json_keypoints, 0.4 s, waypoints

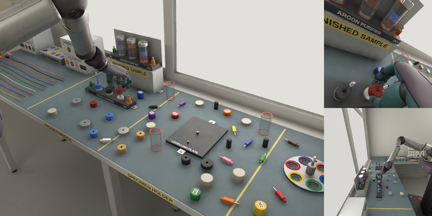R 619 156 67, 0 0 -100, 98 -22 0, 22, tips 15 27 124, 24 64 126, 6 66 125, -10 42 56, -22 42 51. Base. Camera 103 -806 665, 51 66 -55, 78 -63 -4
{"arm": {"points": [619.5, 155.7, 186.6, 598.5, 160.7, 66.7, 639.7, 151.3, 66.5], "thumb": [15.2, 27.3, 124.2], "index": [24.4, 63.6, 125.5], "middle": [6.3, 65.7, 124.9], "ring": [-10.1, 42.1, 56.1], "little": [-21.9, 41.7, 51.2]}, "base": [0.0, 0.0, 0.000]}

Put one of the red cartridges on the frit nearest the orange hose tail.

{"arm": {"points": [619.1, 155.0, 166.1, 596.9, 160.4, 46.1, 640.9, 150.3, 46.0], "thumb": [15.3, 24.8, 124.3], "index": [24.6, 65.8, 125.5], "middle": [6.4, 68.1, 124.8], "ring": [-10.0, 41.5, 56.1], "little": [-21.4, 41.3, 51.5]}, "base": [-0.1, -0.2, 0.000]}
